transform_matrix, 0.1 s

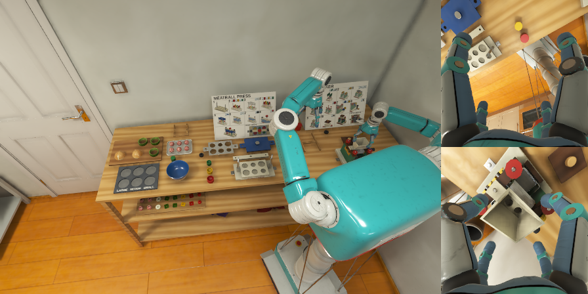R 373 -413 179, -2 -1 -100, -27 -96 1, 90, tips 0 -52 123, 52 0 123, 0 51 123, -51 0 123. L 468 -39 416, 0 0 -100, -1 -100 0, 126, tips 0 73 123, 73 0 123, 0 -73 123, -73 0 123. Base. Camera -198 645 1211, 62 -21 -76, -36 -93 -4
right matrix: 0.963 -0.270 -0.019 0.373 -0.270 -0.963 -0.008 -0.413 -0.017 0.013 -1.000 0.179; gripper: 0.090; thumb: 0.000 -0.052 0.123; index: 0.052 0.000 0.123; middle: 0.000 0.051 0.123; ring: -0.051 0.000 0.123
left matrix: 1.000 -0.014 0.003 0.468 -0.014 -1.000 0.001 -0.039 0.003 -0.001 -1.000 0.416; gripper: 0.126; thumb: 0.000 0.073 0.123; index: 0.073 0.000 0.123; middle: 0.000 -0.073 0.123; ring: -0.073 0.000 0.123
base: 0.000 0.000 0.000

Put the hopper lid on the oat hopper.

right matrix: 0.963 -0.270 -0.020 0.373 -0.270 -0.963 -0.007 -0.412 -0.017 0.012 -1.000 0.193; thumb: 0.000 -0.051 0.123; middle: 0.000 0.052 0.123; ring: -0.052 0.000 0.123
